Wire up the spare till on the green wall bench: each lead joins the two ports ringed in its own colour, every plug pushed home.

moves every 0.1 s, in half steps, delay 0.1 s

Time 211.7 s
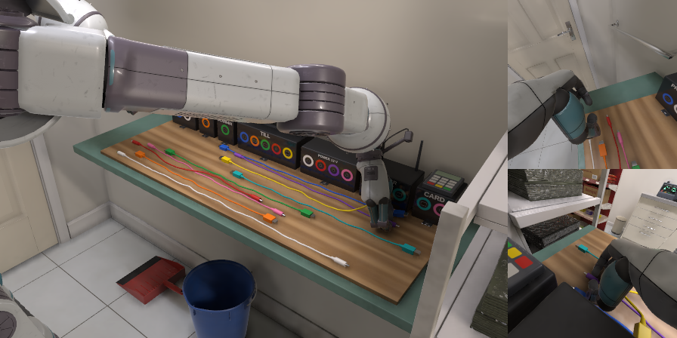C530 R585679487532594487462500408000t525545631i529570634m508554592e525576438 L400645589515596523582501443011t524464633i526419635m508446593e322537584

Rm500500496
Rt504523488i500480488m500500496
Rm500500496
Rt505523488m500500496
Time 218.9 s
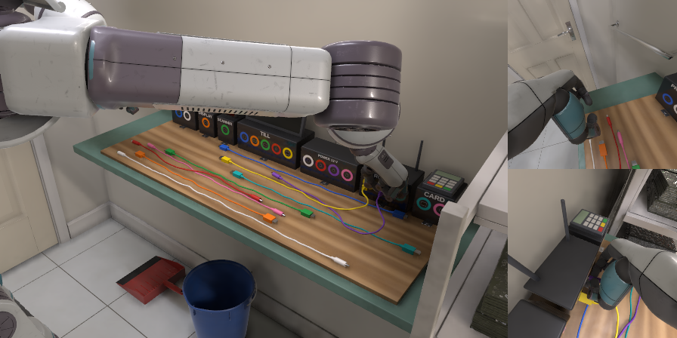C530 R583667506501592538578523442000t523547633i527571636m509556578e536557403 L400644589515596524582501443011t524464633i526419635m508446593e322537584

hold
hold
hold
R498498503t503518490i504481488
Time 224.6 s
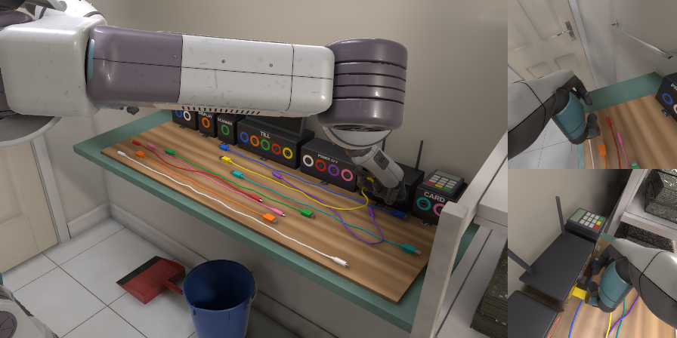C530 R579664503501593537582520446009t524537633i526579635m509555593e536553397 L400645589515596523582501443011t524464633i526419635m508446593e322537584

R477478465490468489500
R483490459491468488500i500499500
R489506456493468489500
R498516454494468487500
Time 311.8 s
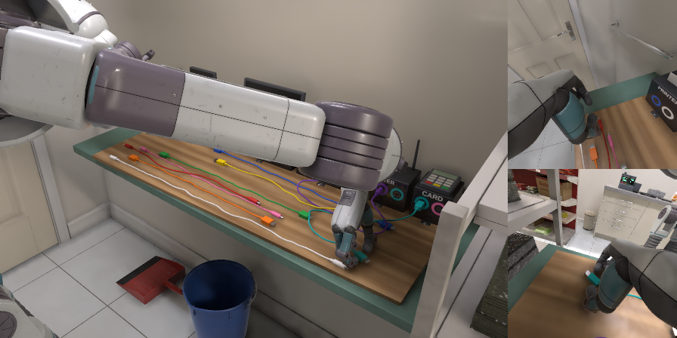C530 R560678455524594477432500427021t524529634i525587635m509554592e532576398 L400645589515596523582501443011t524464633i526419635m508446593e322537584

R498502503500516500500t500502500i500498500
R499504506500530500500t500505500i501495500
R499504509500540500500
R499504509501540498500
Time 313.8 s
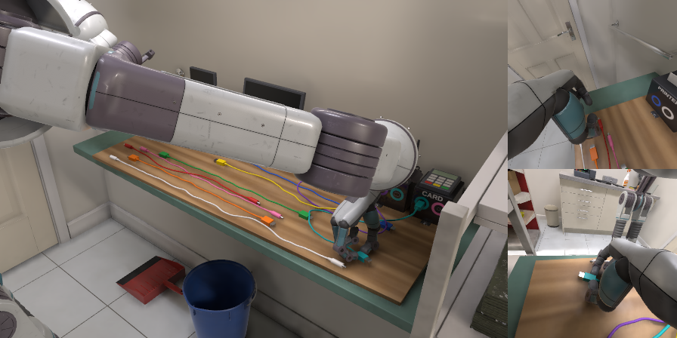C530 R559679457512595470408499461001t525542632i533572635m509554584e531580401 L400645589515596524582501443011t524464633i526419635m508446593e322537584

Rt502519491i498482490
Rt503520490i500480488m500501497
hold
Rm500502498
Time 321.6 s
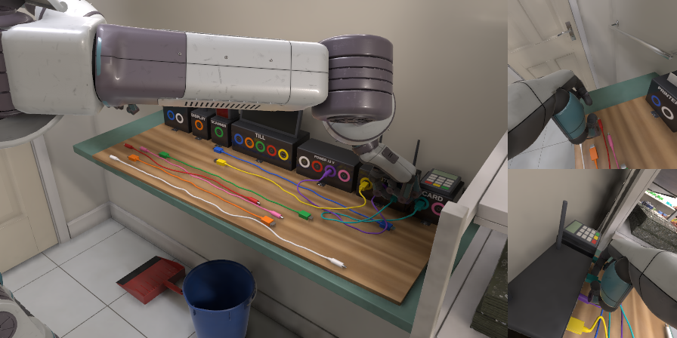C530 R589667497511599510580497440002t520542633i528573636m509556578e535557412 L400644589515596524582501443011t524464633i526419635m508446593e322537584

R496502502t504513494i502487493
R495504501t499500500i500499500
R494504499t500499500i500501500
R496502500
R497500498t500499500i500501500
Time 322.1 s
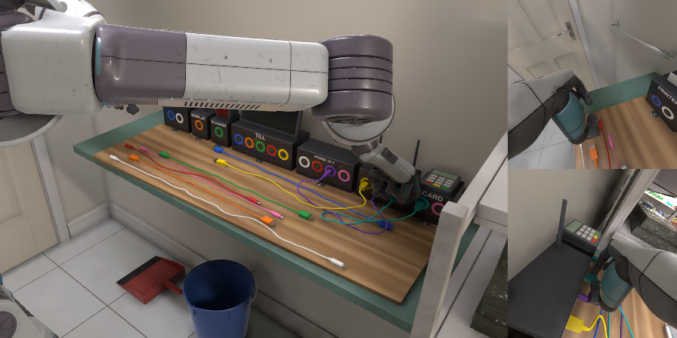C530 R589667497511599510580497440004t520541633i528574636m509556578e535557411 L400645589515596524582501443011t524464633i526419635m508446593e322537584

R497502498501500503500t500499500
R493504493505500508500t500495499i499504499m500500501
R489504487509500512500t502493500i498506499m500499506
R489504484515500518500t504493500i498507498m500499507
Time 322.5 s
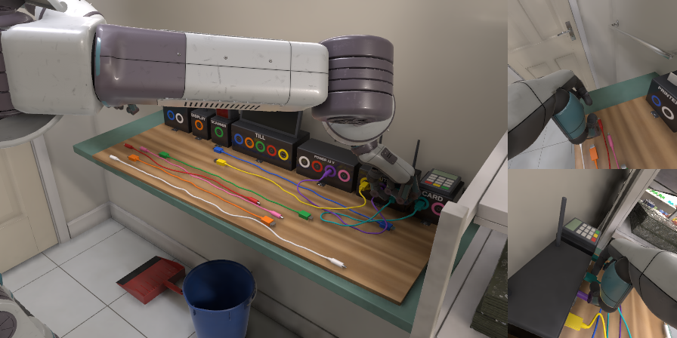C530 R587667496508599512580501440008t520538633i527577636m509556579e535557408 L400645589515596523582501443011t524464633i526419635m508446593e322537584

R492504486519500523500t503498501i499502500m500500507
R496502491513500517500t502502500m500500507
Rt501503500m500500507
Ri500499500m500499506
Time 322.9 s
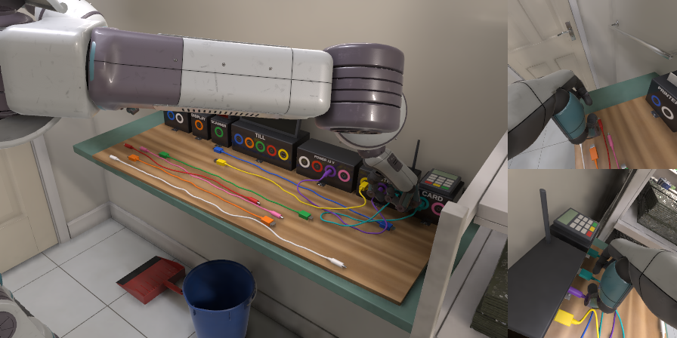C530 R585668494496598521579516441012t523535633i526580636m509555588e536557401 L400644588515596524582501443011t524464633i526419635m508446593e322537584

hold
hold
hold
Rt500502500i500496500
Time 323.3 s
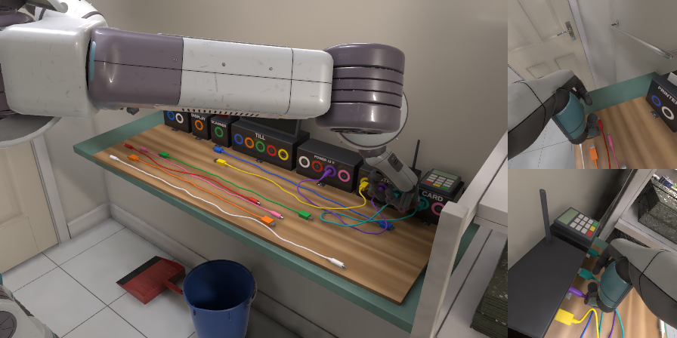C530 R585668494496598521579516441010t524537633i526580636m509554592e536557401 L400645589515596523582501443011t524464633i526419635m508446593e322537584

Rt500503500i501495500
R499500502t500503500i501495500
Rt500503500i501495500
Rt500503500i500495500
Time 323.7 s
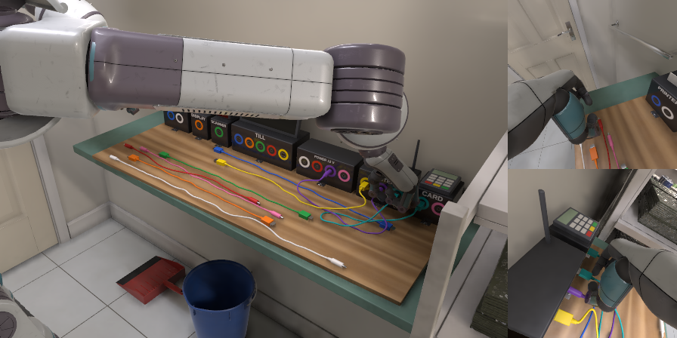C530 R585668494496598521579516441005t524539633i527575636m509554593e536557401 L400644589515596524582501443011t524464633i526419635m508446593e322537584

Rt500503500i500498500
Rt500503500i500501499
Rt500504500
Rt500504500
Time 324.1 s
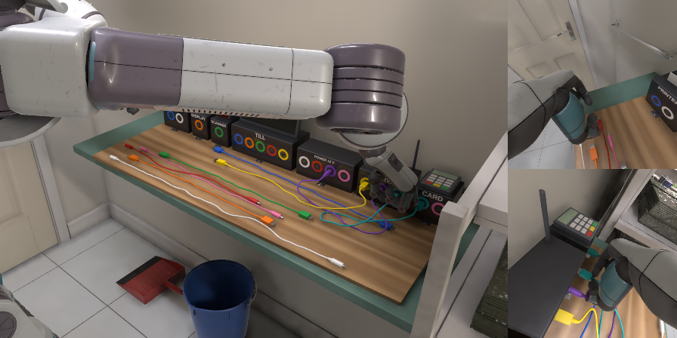C530 R585668494496598521579516441001t524543633i527573635m509554593e536557401 L400644589515596524582501443011t524464633i526419635m508446593e322537584

Rt500504500
Rt500504500
Rt500504500
Rt500504500
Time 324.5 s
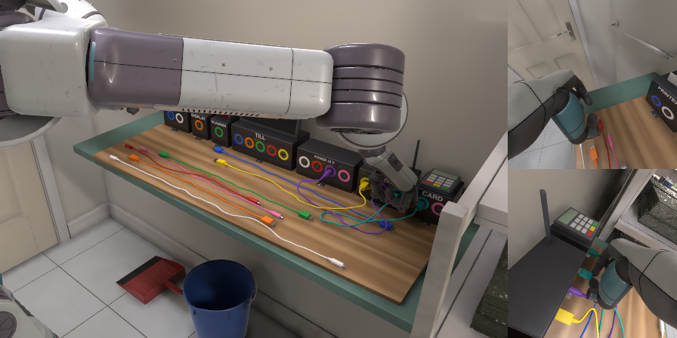C530 R585668494496598521579516441000t524547633i527574635m509554593e536557402 L400645589515596524582501443011t524464633i526419635m508446593e322537584

Rt500501498i500497499
Rt501507495i501491496m500500497
Rt502511493i502488494m500499496
Rt502508496i502492496
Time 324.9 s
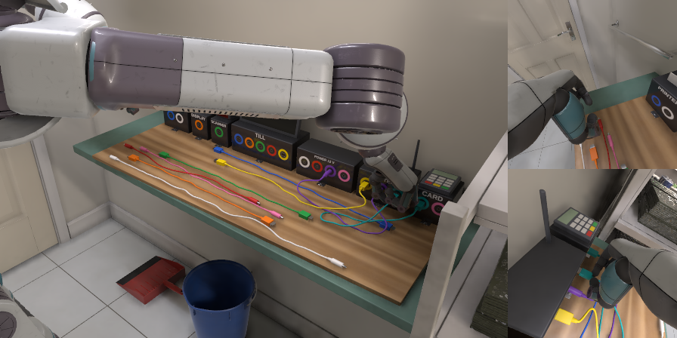C530 R585668494496598521579516441000t524550632i527572634m509554591e536557401 L400645589515596524582501443011t524464633i526419635m508446593e322537584

Rm500500496
Rt501503499i501496499m500500496
Rt500501500i500499500
Rm500500499
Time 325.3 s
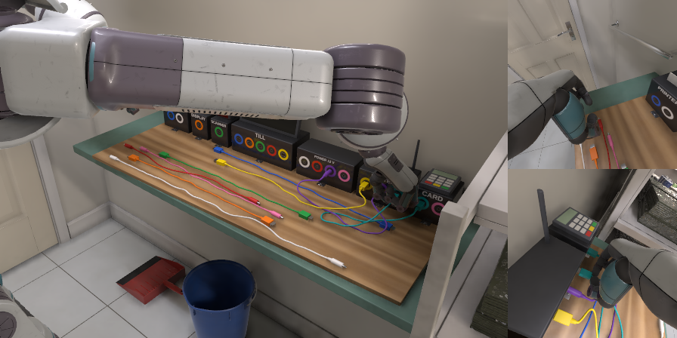C530 R585668494496598521579516441000t525551631i528571634m509554586e536557401 L400644589515596524582501443011t524464633i526419635m508446593e322537584

Rt500501500m500501501
Rm500501502
R501498503m500500502
R503496507m500500502
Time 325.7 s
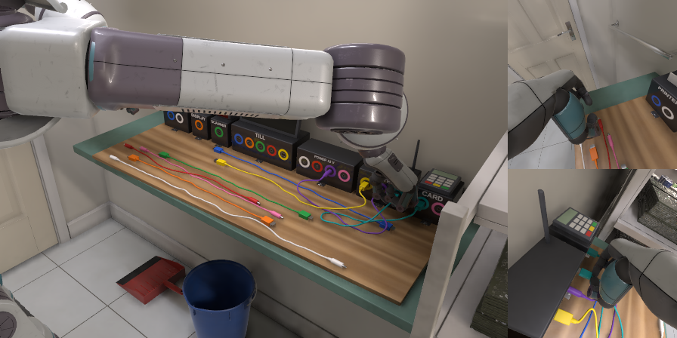C530 R585668494496598521579516441000t524550632i527572634m509555587e536557401 L400644589515596524582501443011t524464633i526419635m508446593e322537584

R507498511
R510498518
R514500523
R517498527
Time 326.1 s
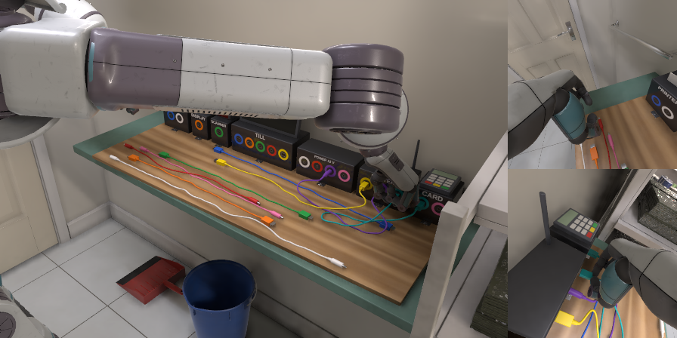C530 R586668494496598521579516440000t523551632i527572635m509554588e536557403 L400644588516596524582501443011t524464633i526419635m508446593e322537584

R517498527i501497499
R516496528
R516498528t502502499i501495498
R511498521
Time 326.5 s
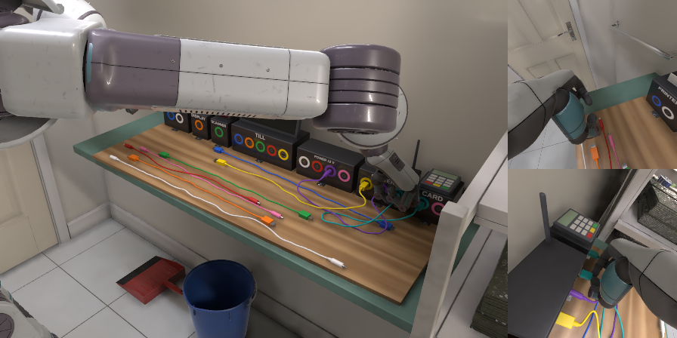C530 R586668494496598521578516440000t522550632i527574636m509554588e536558403 L399644588516596524582501443011t524464633i526419635m508446593e322537584

R503498511t502504498i501493497m500500499
R499498506
Rt503504498i502492496m500500498
R499498509t503505498i502492496
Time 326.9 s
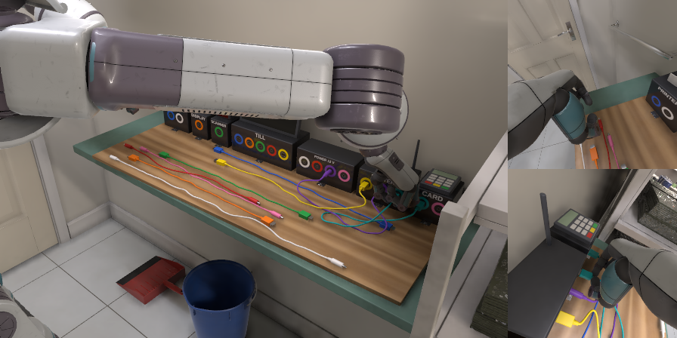C530 R586668495496598521579516440000t523551632i527573636m509555587e536557402 L400644589515596524582501443011t524464633i526419635m508446593e322537584

Ri502491496
Rt502506498
R505500510t502506497i501490495m500500499
R508500517t502507497i502490495
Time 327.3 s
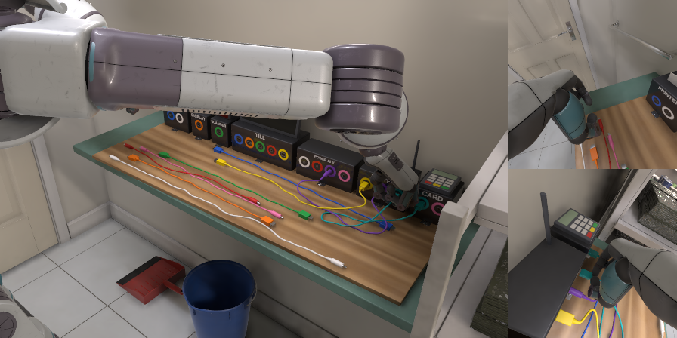C530 R586667495496598521579516441000t523552632i527572636m509555586e536557402 L400644588515596524582501443011t524464633i526419635m508446593e322537584

R513500522
R517498527t503508496i502489495m500500499
R521498531e498496527
R521498534t503509495i502488494m500500499
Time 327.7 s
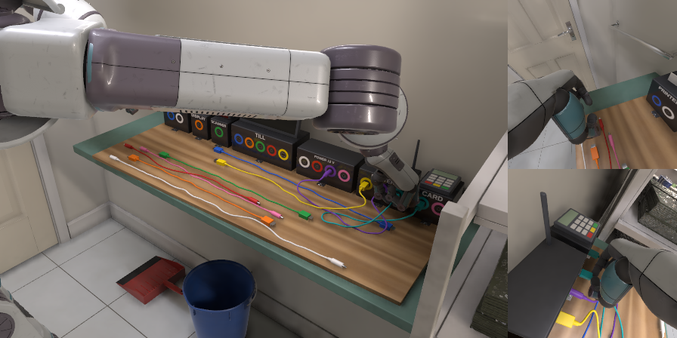C530 R586668495496598521578516440000t522552632i527572636m509555585e536558404 L399644588516596524582501443011t524464633i526419635m508446593e322537584

R521498534
Rt504511494i503487493m500500499
R518496528
R504496512
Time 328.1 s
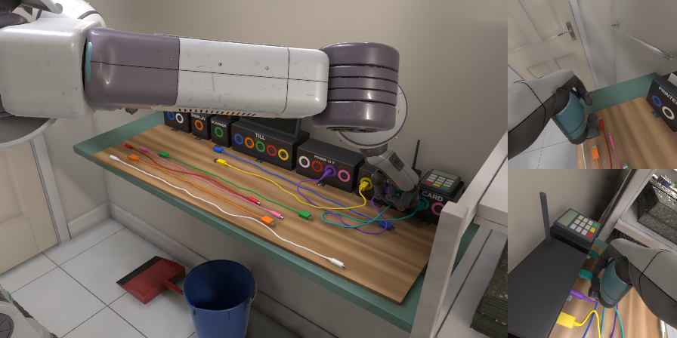C530 R586668495496598521578516440000t522552632i527572636m509555584e536557404 L399644588516596524582501443011t524464633i526419635m508446593e322537584

R496498502t504512493i503485492m500500498
R496500502
Rt503513493i502485492
hold
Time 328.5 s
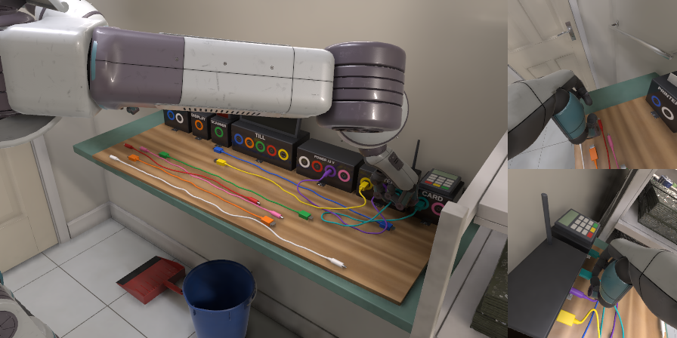C530 R586667495496598521579516441000t523552632i527571635m509555582e536556402 L400645589515596523582501443011t524464633i526419635m508446593e322537584

Rt503514492i503484491
Rt503515492m500501499
R502500504t503516491i503483490
R508498514
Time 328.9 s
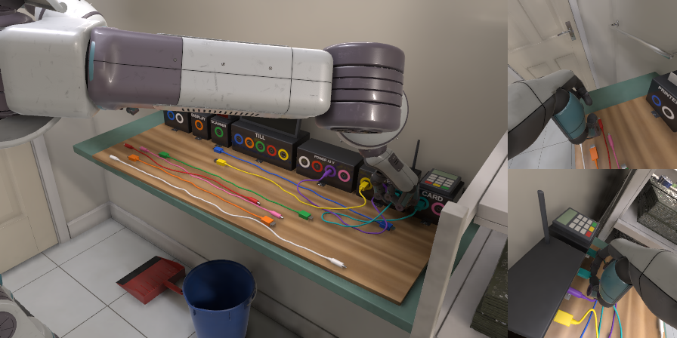C530 R586668494496598521579516440000t525552633i533570636m509555581e536557402 L400644588515596524582501443011t524464633i526419635m508446593e322537584

R513498522t502517490m500500499
R516498524i501482489
R518498528t505518489m500500499
R522500530
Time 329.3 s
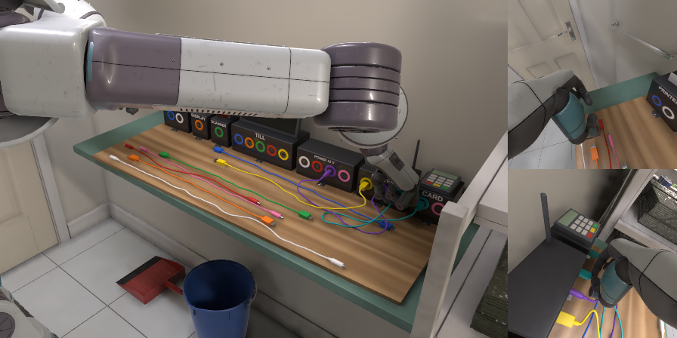C530 R586667495496598521578516440000t521552632i527570635m509555581e536557404 L399644588516596524582501443011t524464633i526419635m508446593e322537584

R522500530t506519488i504481488m500500499
R523500531
hold
hold
R515500521
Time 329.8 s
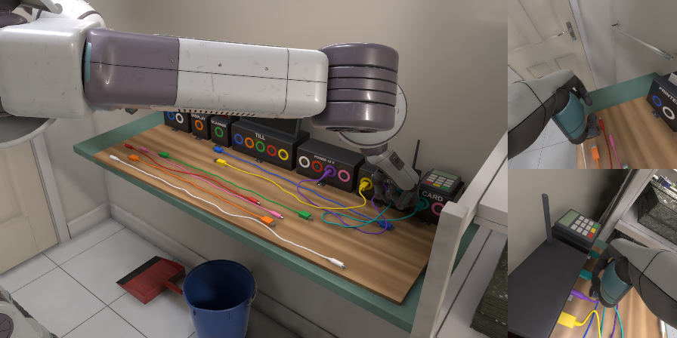C530 R586668495496598521578516440000t521552632i527570635m509555580e536558404 L399644588516596524582501443011t524464633i526419635m508446593e322537584

R509500512
R503500507
R499500502
R499500502
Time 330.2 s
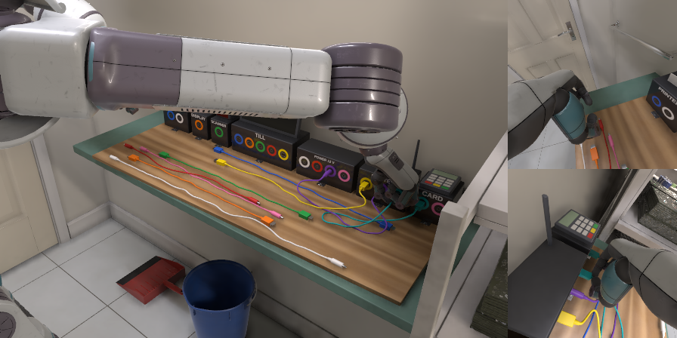C530 R586667495496598521579516440000t521552632i527570635m509555580e536557402 L400644589515596524582501443011t524464633i526419635m508446593e322537584

hold
hold
R497500501t506516489i503482489
R497502498t504504496i501493495m500499505
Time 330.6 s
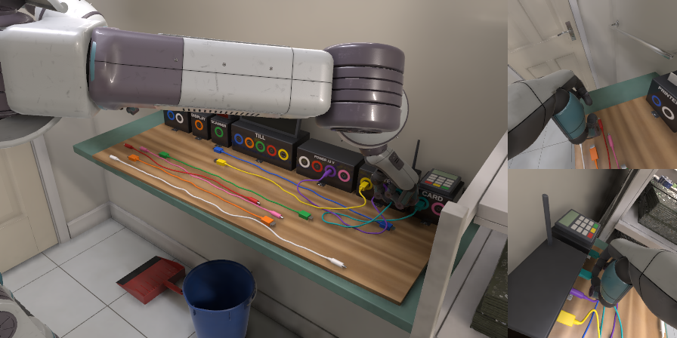C530 R586667495496598521579516441000t521552632i528570635m509555580e536557402 L400645589515596523582501443011t524464633i526419635m508446593e322537584

R499502495t503489500i499506499m499499511
Rt502484502i498511500m499501510
R500500493t502482503i498513501m499501508
Rt500490501i498507501m500500504
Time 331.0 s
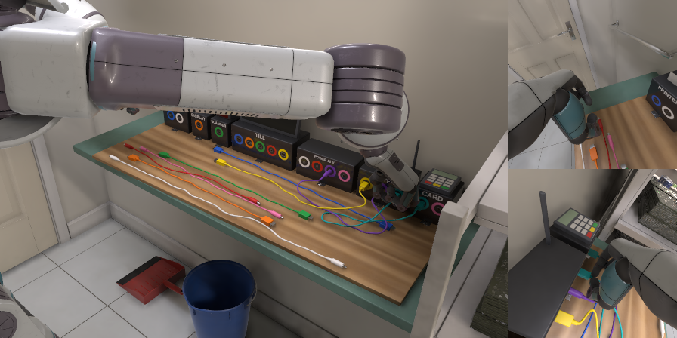C530 R586668494496598521579516441009t524538634i527579635m508555590e536557401 L400645589515596523582501443011t524464633i526419635m508446593e322537584

R502498497t500497500i499502501
R498496496
R488478486i500499500
R475458475500498500500
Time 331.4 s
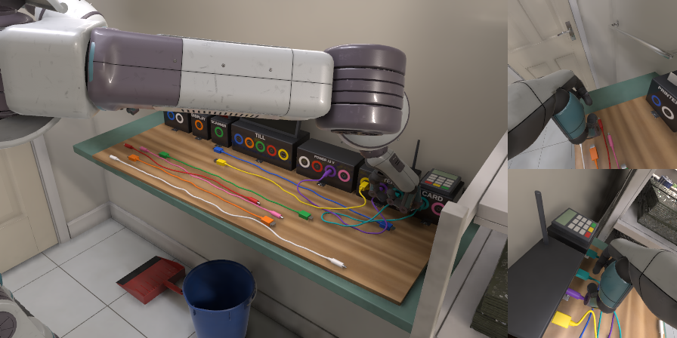C530 R586667493496598521579516441013t524535634i526582636m508554593e536556399 L400645589515596523582501443011t524464633i526419635m508446593e322537584

R451450477501486498500e501466444
R426458490502474497500e500470446
R412476521503464495500e500482474
R410492551503462495500e501494505
